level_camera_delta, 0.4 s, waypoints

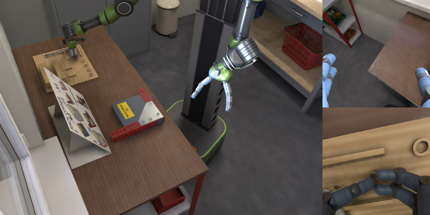R -489 1217 1502, 0 100 0, 38 0 -93, 1, tips 0 -10 129, 12 10 131, -12 5 129. L 233 861 817, -27 77 -59, -85 11 52, 126, tips 0 75 145, 12 -74 147, -12 -74 147. Base. Camera 1229, 3 74 67, 100 -4 0

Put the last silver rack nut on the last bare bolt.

R502462498498493505499t500505497i500495498m500500500 L500500500500500500500 B500500500
